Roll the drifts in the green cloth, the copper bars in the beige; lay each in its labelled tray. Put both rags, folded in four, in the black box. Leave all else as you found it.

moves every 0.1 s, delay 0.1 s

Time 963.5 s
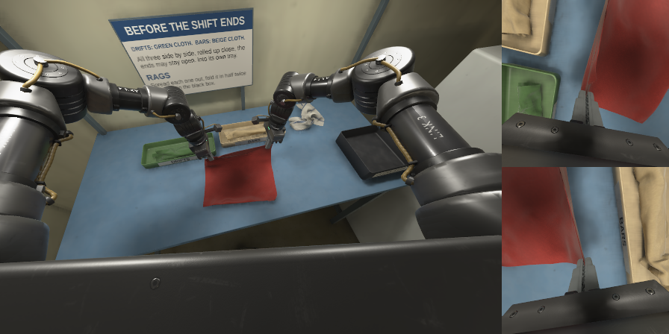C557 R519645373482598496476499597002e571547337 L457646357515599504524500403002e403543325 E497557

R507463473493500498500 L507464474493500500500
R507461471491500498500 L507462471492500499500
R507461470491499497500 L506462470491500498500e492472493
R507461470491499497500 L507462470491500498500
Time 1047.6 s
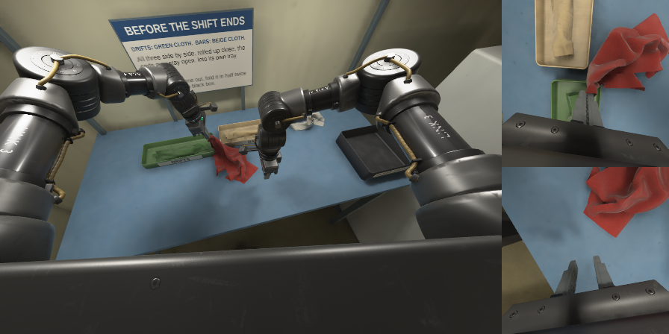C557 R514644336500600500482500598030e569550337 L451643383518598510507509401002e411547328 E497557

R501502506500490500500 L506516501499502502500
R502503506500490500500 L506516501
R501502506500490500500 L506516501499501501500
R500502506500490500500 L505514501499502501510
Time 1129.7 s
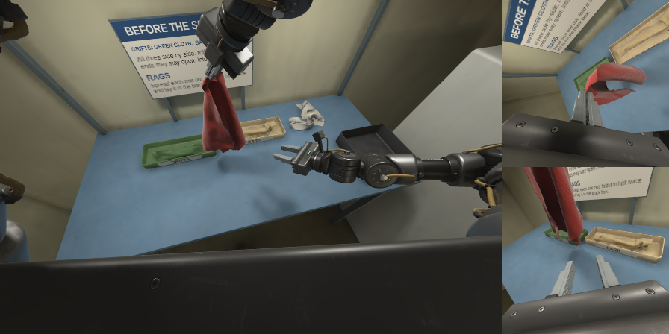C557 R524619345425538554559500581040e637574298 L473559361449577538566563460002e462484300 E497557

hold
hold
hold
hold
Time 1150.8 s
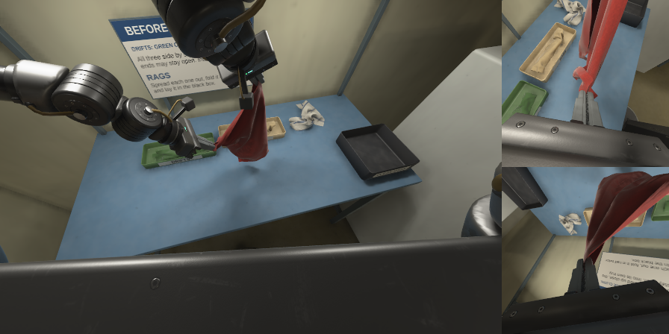C557 R505560358525570567412545487003e534476295 L469604339555577533545506411002e375527306 E497557

R496498503507484501500 L508507503502498496500
R495498503507484500500e518497505 L509507503502498496500
R495497502507484500500e521501511 L508507504502497496500
R494497502507484500500e520501511 L508507504502497496500
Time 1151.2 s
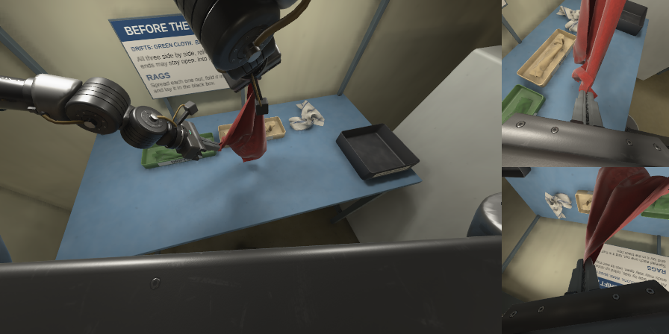C557 R502559359508562578416547471003e540474297 L473607340558573537549506413002e375531308 E497557

R494497503507484500500 L508507504502498495500
R495497503507484500500 L508507504502498496500
R495497502507485500500 L507507503502498496500
R497498500504490500500 L505504502
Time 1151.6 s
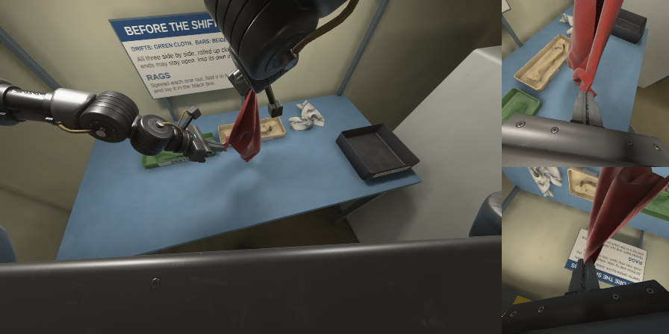C557 R500558360489554583425550458003e548475300 L476610342561568541551505414002e375538309 E497557

hold
L500501499
hold
hold
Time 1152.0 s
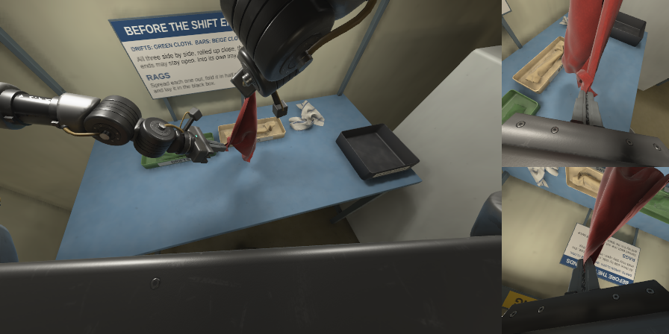C557 R499558360487553584426551456003e549475301 L477610342562567541552505415002e375539309 E497557

L500501500
R500500501501498500500 L501502501501499500500
R498498501504492500500 L504504502501499498500
R497497501505489501500 L506506502501499497518
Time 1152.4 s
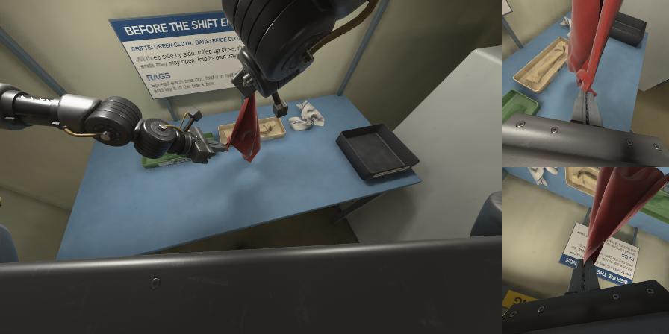C557 R499557361483551584428552453003e551475302 L477611342562566542552505415002e375541309 E497557

R498498501504492501500 L504504502501499498500
L502502501
hold
L500500499500500500520
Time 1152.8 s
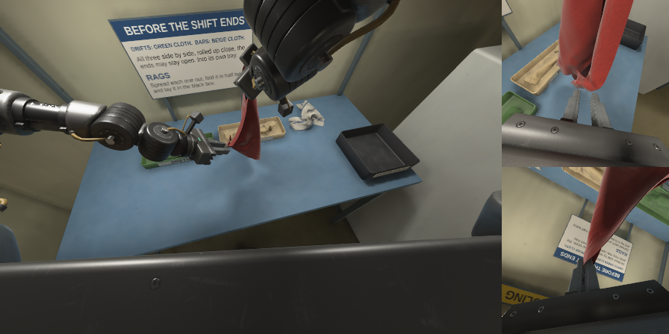C557 R498557361476548584431553450002e555476303 L478612343563564543553505415020e375543309 E497557

hold
L500500500
R501501500
L498500499501500499500
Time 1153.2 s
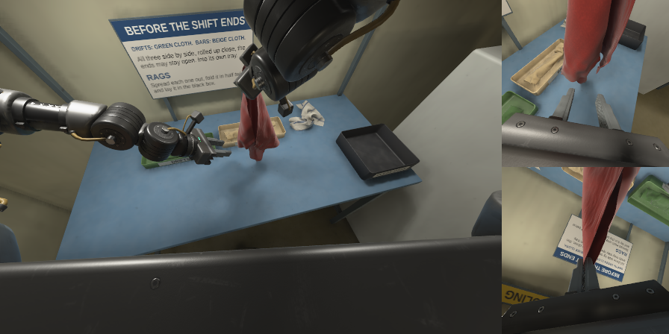C557 R498557361476548584431553450002e555476303 L478612343563564543553505415040e375543309 E497557

L492502494502499496500
L485504489503499494500
L482505487504500493500
L482504487505500492500
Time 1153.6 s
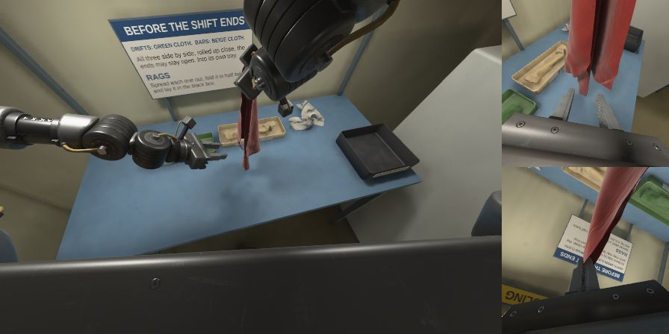C557 R498557361476548584431553450002e555476303 L473613339567558546554504416040e366551302 E497557

L482505487504499492500
L483505487504499492500
L484504488505500492500e478518467
L483504488505500492500
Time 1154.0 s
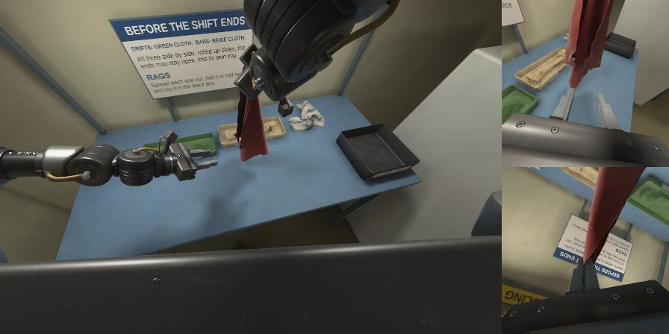C557 R498557361476548584431553450002e555476303 L466615334573547550555504417040e356561287 E497557

L482504487504499492500
L484504489503499494500
L491502494502500496500
L498501498
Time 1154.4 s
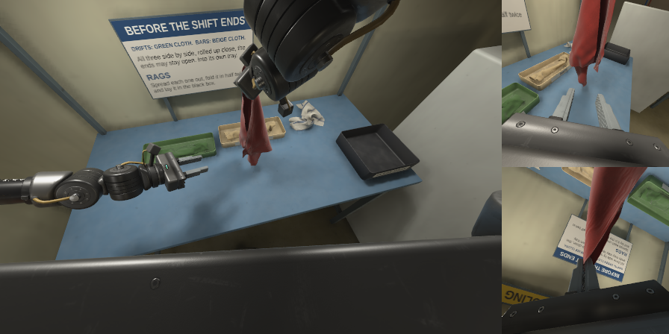C557 R498557361476548584431553450002e555476304 L460616330576538553556503417040e351565277 E497557

L501501500500500500500
hold
hold
hold
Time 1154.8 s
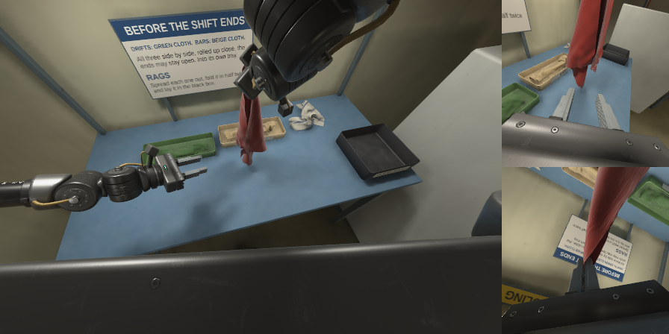C557 R498557361476548584431553450002e555476303 L459616329576538553556503417040e350565276 E497557

hold
hold
hold
hold
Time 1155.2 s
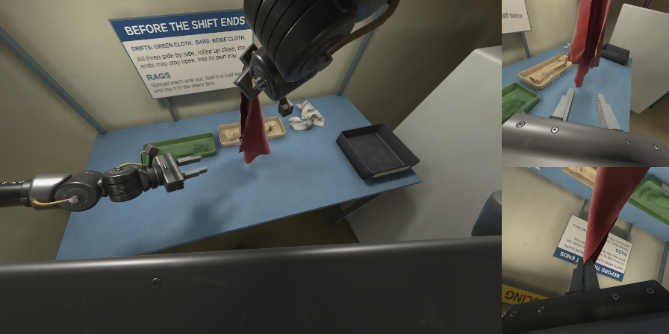C557 R498557361476548584431553450002e555476303 L459616329576537553556503417040e350565276 E497557

hold
L500500500
hold
hold
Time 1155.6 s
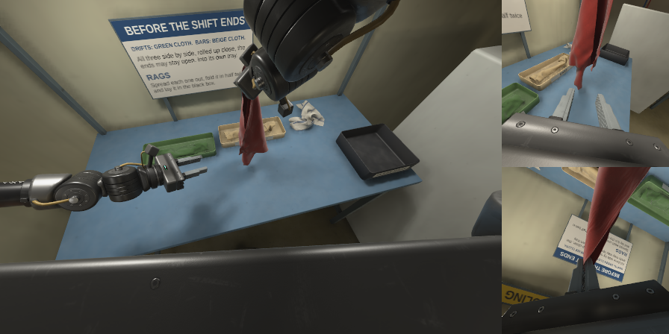C557 R498557361476548584431553450002e555476303 L460616329576537553556503417040e350565276 E497557

hold
hold
hold
hold
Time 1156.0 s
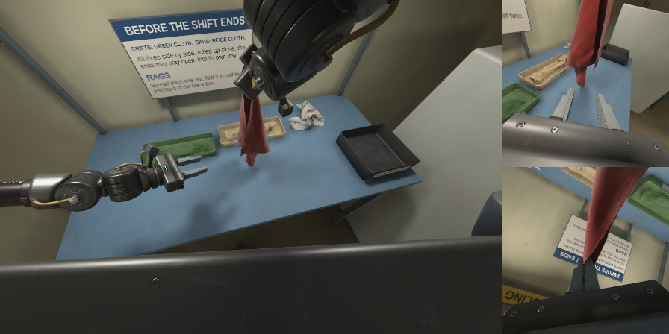C557 R498557361476548584431553450002e555476303 L459616329576538553556503417040e350565276 E497557

hold
hold
hold
hold
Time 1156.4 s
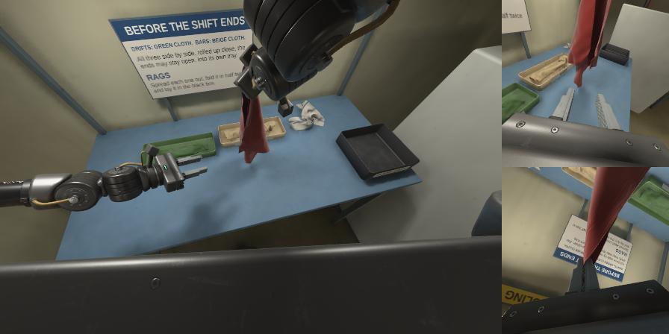C557 R498557361476548584431553450002e555476303 L459616329576538553556503417040e350565276 E497557

hold
hold
hold
hold
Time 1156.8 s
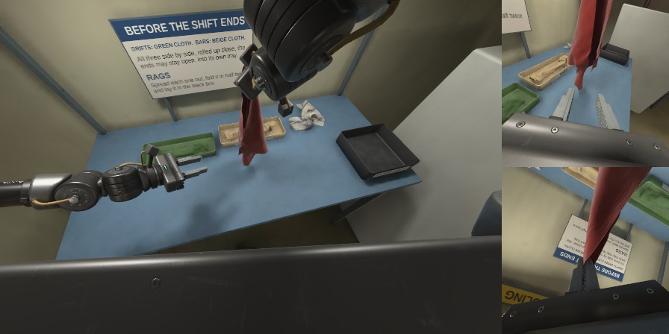C557 R498557361476548584431553450002e555476303 L459616329576537553556503417040e350565276 E497557

hold
hold
hold
hold
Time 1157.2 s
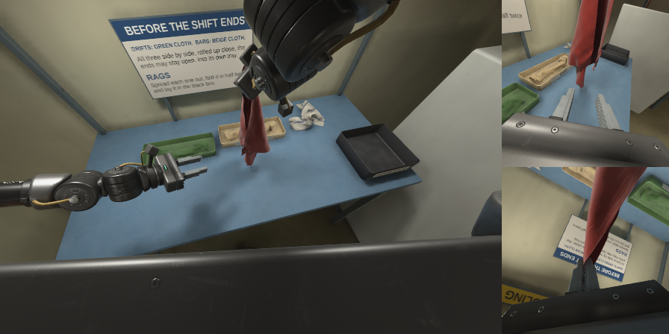C557 R498557361476548584431553450002e555476303 L459616329576538553556503417040e350565276 E497557

hold
hold
hold
hold
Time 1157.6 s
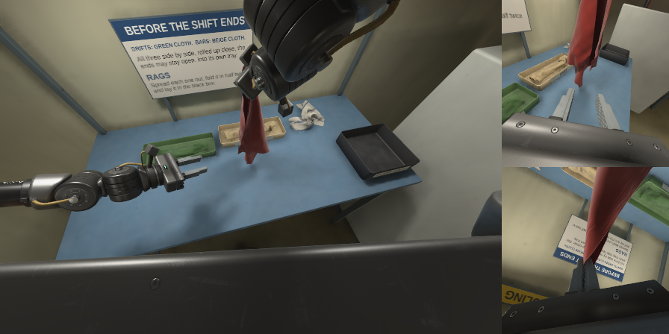C557 R498557361476548584431553450002e555476303 L459616329576538553556503417040e350565276 E497557

hold
hold
hold
hold
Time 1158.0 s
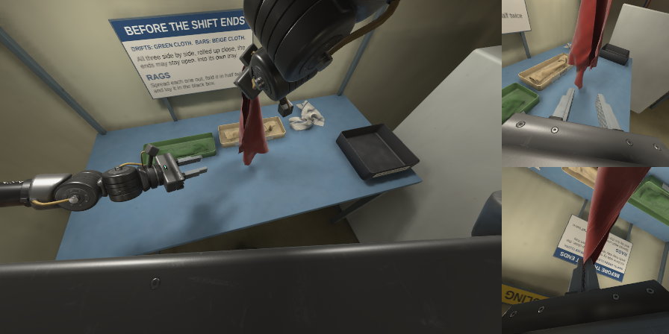C557 R498557361476548584431553450002e555476303 L459616329576538553556503417040e350565276 E497557

hold
hold
hold
hold
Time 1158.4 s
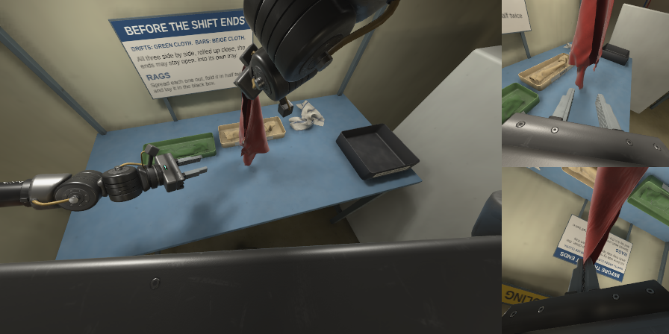C557 R498557361476548584431553450002e555476303 L459616329576538553556503417040e350565276 E497557

hold
hold
hold
hold
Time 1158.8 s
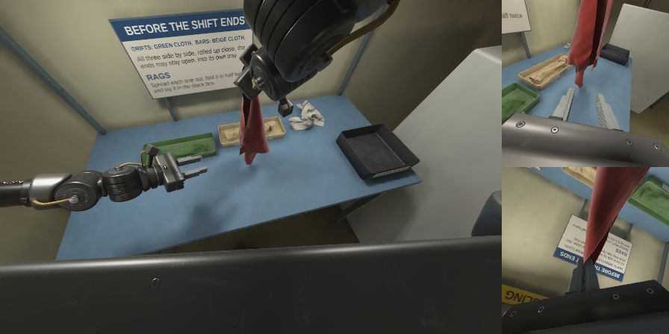C557 R498557361476548584431553450002e555476303 L459616329576538553556503417040e350565276 E497557

hold
hold
hold
hold
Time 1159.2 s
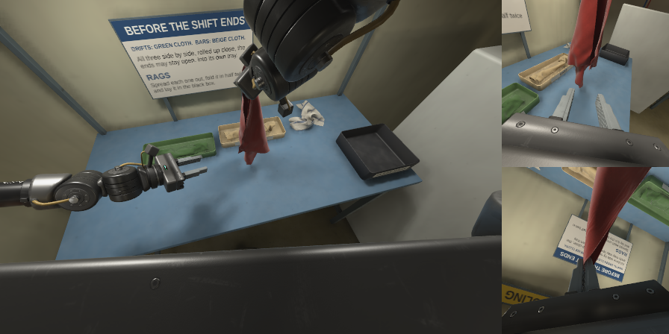C557 R498557361476548584431553450002e555476303 L459616329576538553556503417040e350565276 E497557

hold
hold
hold
hold
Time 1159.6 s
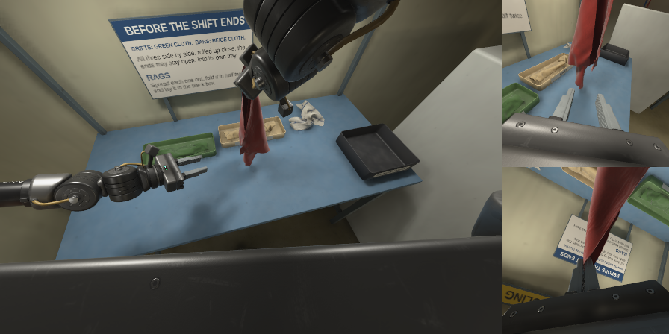C557 R498557361476548584431553450002e555476303 L459616329576538553556503417040e350565276 E497557

hold
hold
L507502504500502499497
L515503509501505497500
L519504512501506496500
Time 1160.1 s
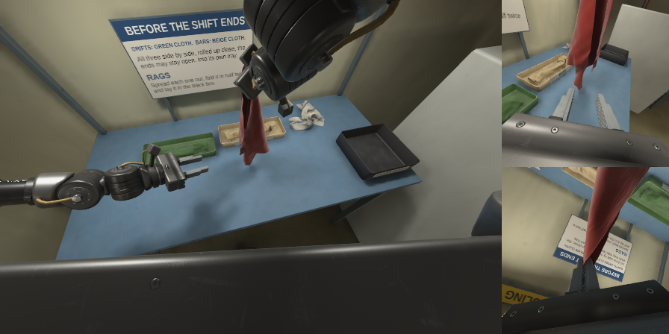C557 R498557361476548584431553450002e555476304 L463616331579536550553502415037e352567280 E497557

L518504512500506497497
L518504511500506497500
L517503510500505497500
L516504509500504497500
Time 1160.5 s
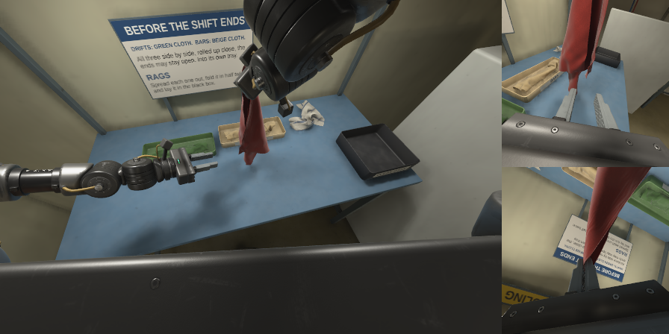C557 R498557361476548584431553450002e555476303 L470618336584532544546500411034e357569287 E497557

L515504508501504498500e513504516
L515503508501503499500
L515503509501503499496
L515504508501503498500
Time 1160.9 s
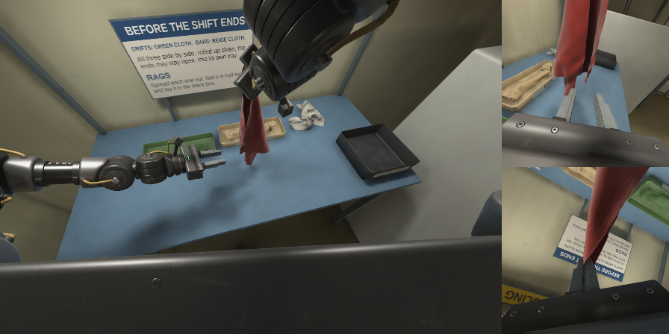C557 R498557361476548584431553450002e555476303 L476619340587529539541500409034e363571293 E497557

L514503507501503498500
L508502504
hold
L500500500
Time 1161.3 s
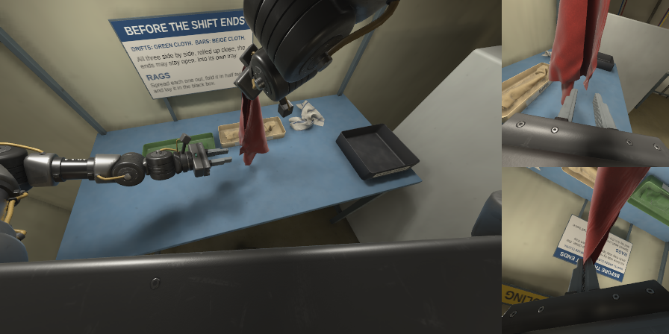C557 R498557361476548584431553450002e555476303 L480620342589527537539500408030e366573296 E497557

hold
hold
hold
hold
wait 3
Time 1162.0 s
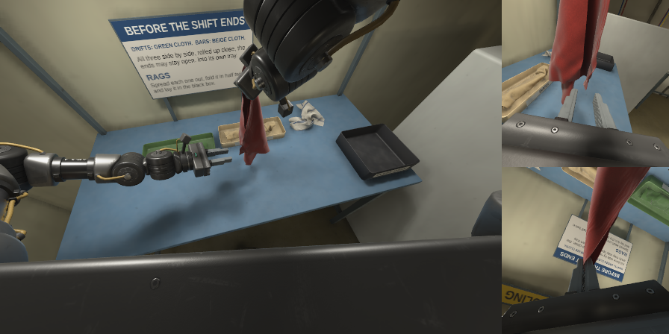C557 R498557361476548584431553450002e555476303 L480620342589527537539500408030e366573296 E497557

hold
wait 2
L507502502500501500496
L513503505500501500492
L516503506500501500500
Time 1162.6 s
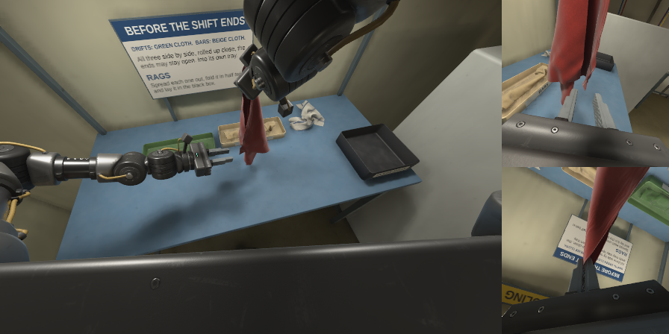C557 R498557361476548584431553450002e555476304 L483621343589527537538500408023e368574299 E497557

L515503506
L514503505500501500500
L512503504e511500511
L511502504500501500500e511498511
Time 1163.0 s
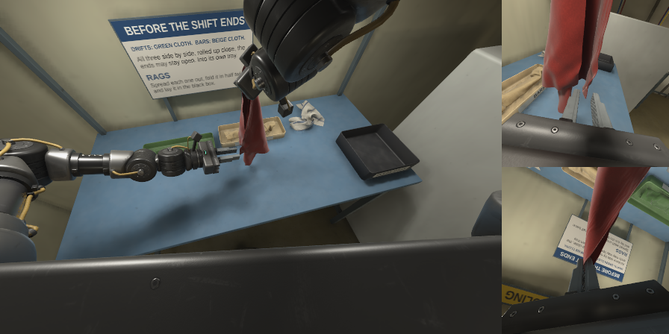C557 R498557361476548584431553450002e555476303 L489622345590527535537500407022e373575303 E497557

L511502504e510501508
L512502505
L511503504500501500500
L506502502
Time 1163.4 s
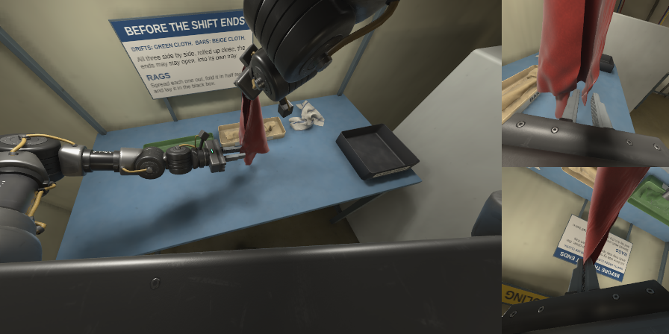C557 R498557361476548584431553450002e555476303 L494623347590527534536500407022e377576306 E497557

hold
L500500500
L500500500500500500493
hold
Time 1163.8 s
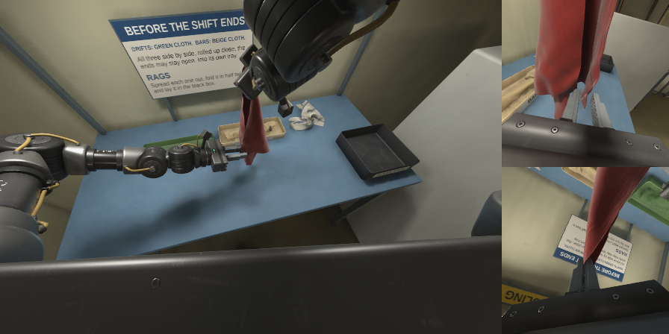C557 R498557361476548584431553450002e555476304 L494623347590527534535500406020e377576306 E497557

hold
hold
L500500499500500500494
hold
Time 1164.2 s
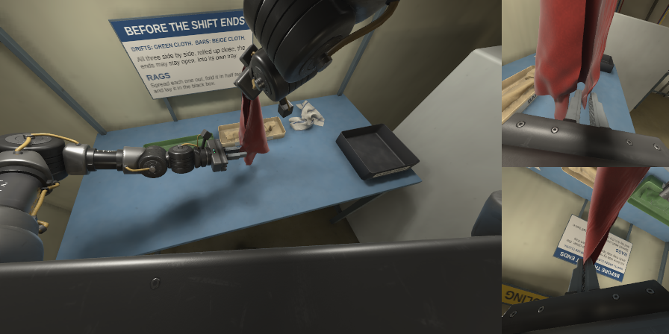C557 R498557361476548584431553450002e555476303 L494623347590527534535500406008e377576306 E497557

hold
hold
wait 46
L500501500500500501495
hold
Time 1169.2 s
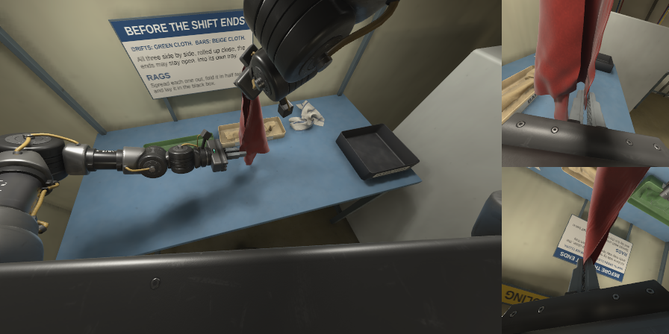C557 R498557361476548584431553450002e555476303 L494623347590527534535500406008e377576306 E497557

L500500500500500500500
hold
hold
hold
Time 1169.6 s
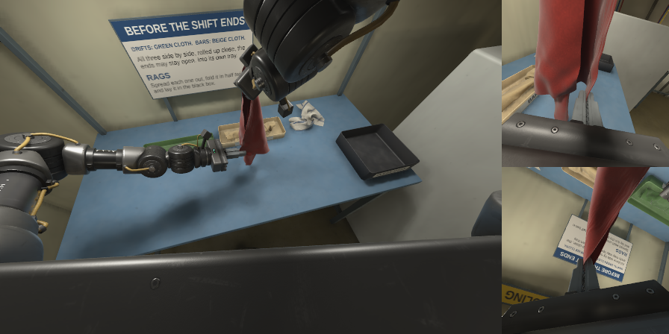C557 R498557361476548584431553450002e555476303 L494623347590527534535500406002e377576306 E497557

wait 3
R503502499497507500500 L495496497499500503500
R505503499494513500500 L489492494498500506500
R504503497493516499500e476495487 L485490492497501507500
R504503497493516499500e477496488 L484490492497501507500
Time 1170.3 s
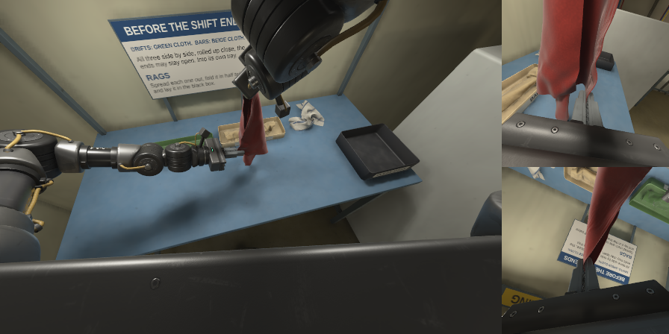C557 R500558361486553584425550456002e548475300 L491620346588533533535500407002e374570306 E497557

R506503497493516500500 L485490493497501508500
R507503498493516500500 L487490493497501508500
R507504498493516500500 L487491494497501508500
R507503497493516500500 L487491493498501507500
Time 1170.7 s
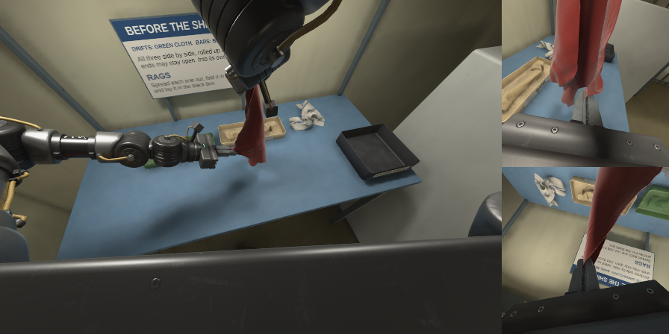C557 R502559360506562579417547470002e541475298 L485616343584544531534500406002e370560304 E497557

R506503497493516500500 L485490493498501507500
R505503497493516500500 L485490492497501508500
R505503497493517500500 L486490492497501508500e495473498
R506504496493516500500e490504500 L487491493497501507500e497473497
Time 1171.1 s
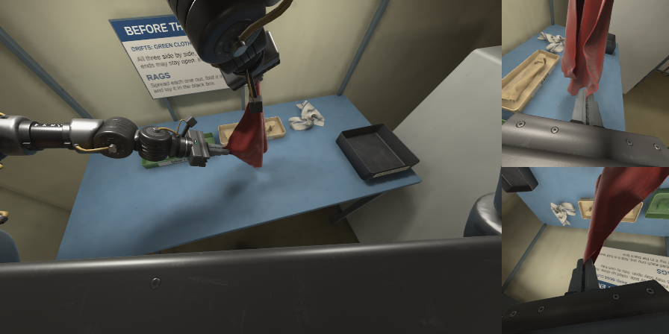C557 R505560358523569568411544486002e535477298 L478612340579554528533500406002e367550303 E497557

R508505496493516502500e491506503 L490490494497502507500e499475498
R509507496493516504500e497506505 L492490495497502508500
R509508496493516506500e499503503 L494490495497502508500
R509507496494516506500e499501501 L494491495497502508500
